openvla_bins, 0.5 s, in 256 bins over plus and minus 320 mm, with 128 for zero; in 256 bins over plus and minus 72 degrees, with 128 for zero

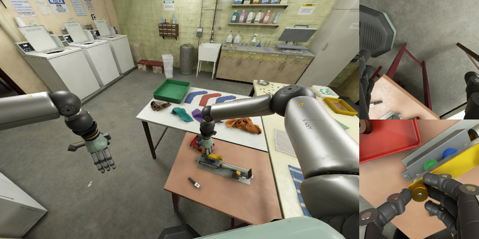R 151 204 767, 3 76 65, 67 47 -57, 20, tips 0 -18 144, 23 14 145, 0 19 147, -23 14 145. L -351 170 583, 0 72 69, -41 -63 66, 126, tips 0 76 145, 23 -74 147, 0 -74 147, -23 -74 147. Base. Camera 1656, 0 -73 -69

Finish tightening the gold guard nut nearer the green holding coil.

128 128 128 128 169 167 5 128 129 128 128 127 128 128 126 127 128 127 128 128 128 128 128 128 128 255 128 128 128 128 128 128 128 128 128 128 128 128 128 128 128
